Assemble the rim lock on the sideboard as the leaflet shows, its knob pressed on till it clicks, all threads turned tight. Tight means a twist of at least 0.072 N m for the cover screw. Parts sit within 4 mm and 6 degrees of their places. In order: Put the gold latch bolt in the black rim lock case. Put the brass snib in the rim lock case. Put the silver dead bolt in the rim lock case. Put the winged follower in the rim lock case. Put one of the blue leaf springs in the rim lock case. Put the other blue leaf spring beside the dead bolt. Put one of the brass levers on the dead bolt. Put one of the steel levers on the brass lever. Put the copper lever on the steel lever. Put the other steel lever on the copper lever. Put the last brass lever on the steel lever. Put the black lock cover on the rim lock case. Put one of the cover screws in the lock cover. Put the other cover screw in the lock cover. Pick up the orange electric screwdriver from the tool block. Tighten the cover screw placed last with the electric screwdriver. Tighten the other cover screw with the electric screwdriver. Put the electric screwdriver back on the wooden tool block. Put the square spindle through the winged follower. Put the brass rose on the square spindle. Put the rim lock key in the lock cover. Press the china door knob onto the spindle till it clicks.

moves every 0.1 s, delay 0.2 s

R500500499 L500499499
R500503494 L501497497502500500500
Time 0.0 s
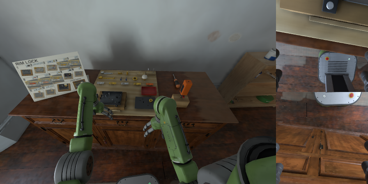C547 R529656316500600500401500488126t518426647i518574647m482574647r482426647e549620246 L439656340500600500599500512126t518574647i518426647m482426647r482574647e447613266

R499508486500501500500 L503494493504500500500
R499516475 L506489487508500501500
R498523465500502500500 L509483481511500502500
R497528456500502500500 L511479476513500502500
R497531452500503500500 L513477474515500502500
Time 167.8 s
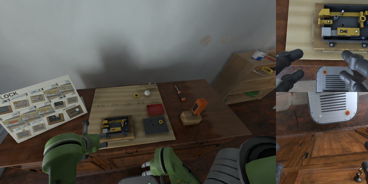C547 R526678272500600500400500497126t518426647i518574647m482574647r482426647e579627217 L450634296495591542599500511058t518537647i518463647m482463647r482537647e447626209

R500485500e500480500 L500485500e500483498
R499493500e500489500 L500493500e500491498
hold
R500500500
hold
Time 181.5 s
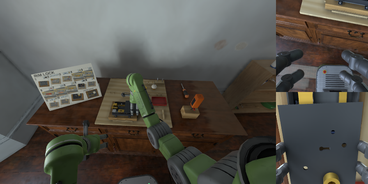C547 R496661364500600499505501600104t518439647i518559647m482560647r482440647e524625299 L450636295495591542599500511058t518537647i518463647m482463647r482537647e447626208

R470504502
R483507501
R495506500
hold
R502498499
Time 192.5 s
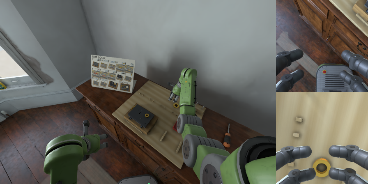C547 R572664387484598508543500590022t518480631i518517630m482517631r482483631e562623309 L450636295495591542599500511058t518537647i518463647m482463647r482537647e447626208

R545510508502506502500t500502500i500500501m500501500r500501500
R534518506501505501500t500503499i500498499m500498499r500502499
R519521503t500502501i500502501m500502501r500498501
R507518501
R500511499
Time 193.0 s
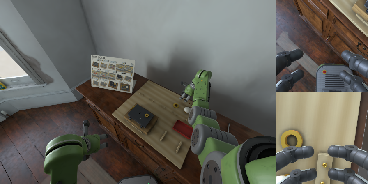C547 R593669391480597511551501586018t518482630i518516630m482516630r482485630e575613313 L450636295495591542599500511058t518537647i518463647m482463647r482537647e446626208

R498503499
hold
hold
hold
R499499499
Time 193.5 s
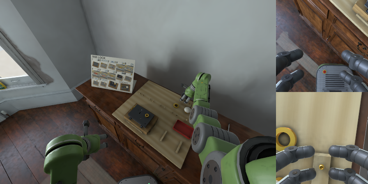C547 R595674392481598511552500586018t518483631i518517631m482517631r482483631e576613314 L450636295495591542599500511058t518537647i518463647m482463647r482537647e447626208

R498499499
R497499499
hold
hold
hold
R500503498
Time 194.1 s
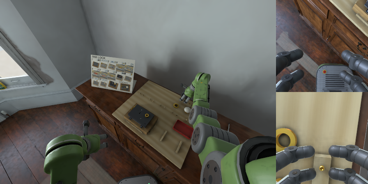C547 R595674392481598511552500586018t518483631i518517631m482517631r482483631e576613314 L450636295495591542599500511058t518537647i518463647m482463647r482537647e447626208

R500507497
R499508497
R499507498
R499504499
hold
hold
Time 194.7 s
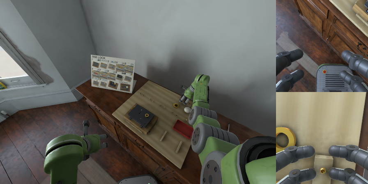C547 R595678391481598511552500586018t518483631i518517631m482517631r482483631e576614313 L450636295495591542599500511058t518537647i518463647m482463647r482537647e446626208

Rt500503500i500497500m500497500r500503500
Rt500506500i500495500m500495500r500505500
Ri500495500m500495500r500505500
Rt500504500i500495500m500495500r500505500
Rt500503500i500495500m500495500r500505500
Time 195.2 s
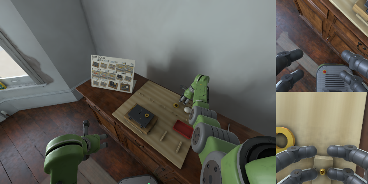C547 R595678391481598511552500586011t518487631i518514631m482514630r482486630e576613313 L450636295495591542599500511058t518537647i518463647m482463647r482537647e447626208

Rt500503500i500495500m500495500r500505500
Rt500504500i500495500m500501500r500499500
Rt500504500i500495500m500501500r500500499
Rt500500499i500499499m500498499r500502499
Rt500501498i500497497m500494498r500506498
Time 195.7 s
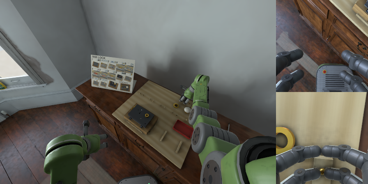C547 R595678391481598511552500586000t518492631i518507631m482510631r482490631e576613313 L450636295495591542599500511058t518537647i518463647m482463647r482537647e447626208

Rt500500498m500495498r500505498
Rt500501499i500497498m500495498r500505498
Ri500498499m500496498r500504498
R499499499
R499494499
R499489499
R499484499
R499481498
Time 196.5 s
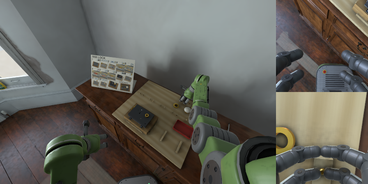C547 R595678391481598511552500586000t518492630i518506630m482510631r482490631e576613313 L450636295495591542599500511058t518537647i518463647m482463647r482537647e447626208

R499472498
R497464498
R485464495500498500500r500504498
R471471490500495500500
R457483486500492500500
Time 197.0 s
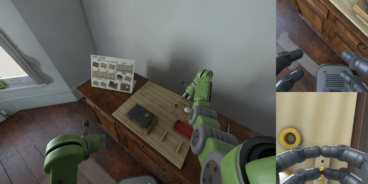C547 R595666391481598512552499586000t518492630i518506630m482510631r482490631e576613313 L450636295495591542599500511058t518537647i518463647m482463647r482537647e446626208

R447493483499490500500
R443499481499490500500
R443499481499490500500
R442500481499490501500
R443500481499489501500
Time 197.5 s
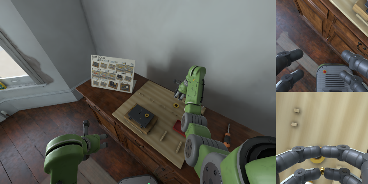C547 R574658385481598510540499592000t518492630i518506630m482510631r482490631e565622308 L450636295495591542599500511058t518537647i518463647m482463647r482537647e447626208

R443500481499489501500
R443500482499490500500
R443500482499490500500
R443500481499490501500
R444500481500490501500
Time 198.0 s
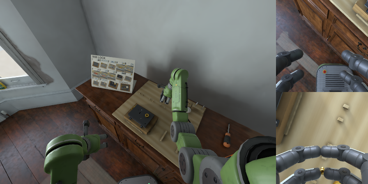C547 R545658376479598506523499597000t518492630i518506630m482510631r482490631e552628301 L450636295495591542599500511058t518537647i518463647m482463647r482537647e447626208

R445500481500490501500
R445499482500490501500
R446499482499490501500
R448500483499490500500
R454502484500492500500
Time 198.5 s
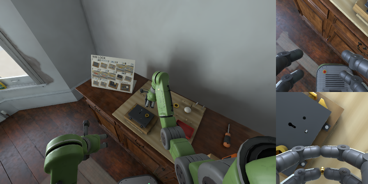C547 R516658367478598502506499600000t518492630i518506630m482510631r482490631e540630296 L450636295495591542599500511058t518537647i518463647m482463647r482537647e447626208

R469507489500495501500
R484511494500497501500
R495509497
R499503498
hold
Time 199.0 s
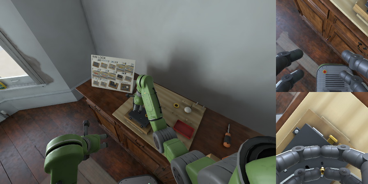C547 R497661360479598499494500600000t518492630i518506630m482510631r482490631e533632295 L450636295495591542599500511058t518537647i518463647m482463647r482537647e447626208

hold
hold
hold
R501500499
R502500499
hold
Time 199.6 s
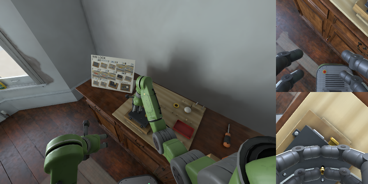C547 R496662360478598499493500600000t518492630i518506630m482510631r482490631e533632294 L450636295495591542599500511058t518537647i518463647m482463647r482537647e447626208

hold
hold
R500501500
R499503500
R499503499
R500502499
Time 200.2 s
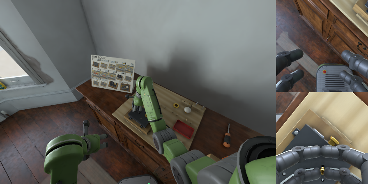C547 R496662360478598499494500600000t518492630i518506630m482510631r482490631e533632294 L450636295495591542599500511058t518537647i518463647m482463647r482537647e447626208

R501501499
R501501499
hold
hold
R500500499
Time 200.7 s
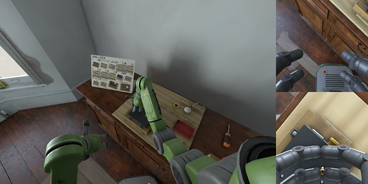C547 R496664360478598499494500600000t518492630i518506630m482510631r482490631e533633294 L450636295495591542599500511058t518537647i518463647m482463647r482537647e447626208

hold
R500500499
R500500499
R500501499
R501502499
hold
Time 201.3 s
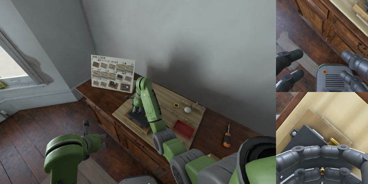C547 R496664360478598499493500600000t518492630i518506630m482510631r482490631e533633294 L450636295495591542599500511058t518537647i518463647m482463647r482537647e447626208

hold
Rm500496498
Rr500504498
hold
Rt500499500i500502500m500499499r500501499
R501499499t500494500i500507500m500504499r500496499
Rt500491501i500510501m500507500r500493500
Ri500509501
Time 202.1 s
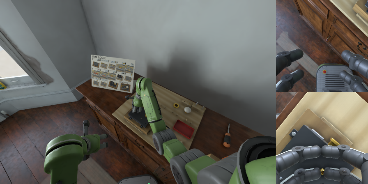C547 R496665360478598499493500600000t518492630i518507630m482510631r482490631e533634294 L450636295495591542599500511058t518537647i518463647m482463647r482537647e447626208

Rt500496500
Rm500502500
hold
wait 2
R500496499
R501491499
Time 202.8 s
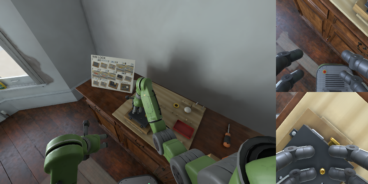C547 R496665360478598499494500600018t518483630i518517631m482517631r482483631e533633294 L450636295495591542599500511058t518537647i518463647m482463647r482537647e447626208

R504486500501501500500
R509484501501502500500
R524489504500504500500
R539496508499506500500
R550502510499508500500
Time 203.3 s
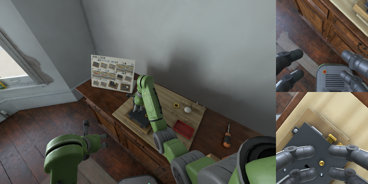C547 R498659361478598500495499600018t518483630i518517631m482517631r482483631e533632294 L450636295495591542599500511058t518537647i518463647m482463647r482537647e447626208

R553503512500508500500
R555504512500509500500
R554503512500509500500
R554503511500509499500
R554502511500508499500
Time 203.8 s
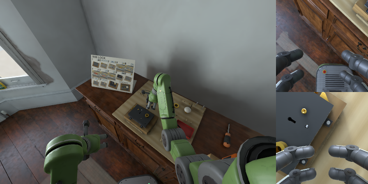C547 R524661367478597502510500599018t518483630i518517631m482517631r482483631e543632295 L450636295495591542599500511058t518537647i518463647m482463647r482537647e447626208

R554502512500508499500
R553503512500509500500
R554503512501509499500
R554502511501509499500
R554502511501509499500
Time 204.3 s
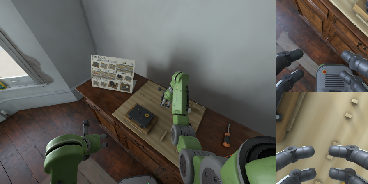C547 R552662374478597505525501597018t518483630i518517631m482517631r482483631e554630299 L450636295495591542599500511058t518537647i518463647m482463647r482537647e447626208

R553502511500509499500
R553502511500509499500
R553502512501509499500
R553502512501509500500
R552503511501508500500
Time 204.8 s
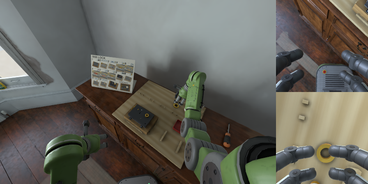C547 R580664380480598508540501592018t518483630i518517631m482517631r482483631e566626304 L450636295495591542599500511058t518537647i518463647m482463647r482537647e447626208

R545510509501507499500
R534519507501506499500
R518521504
R507518501501502499500
R500510500
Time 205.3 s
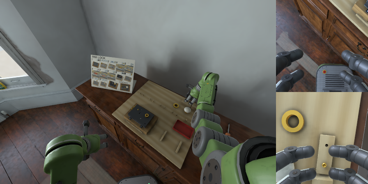C547 R602670385480597511551501586018t518483630i518517631m482517631r482483631e578616310 L450636295495591542599500511058t518537647i518463647m482463647r482537647e446626208

R498504499
hold
hold
hold
hold
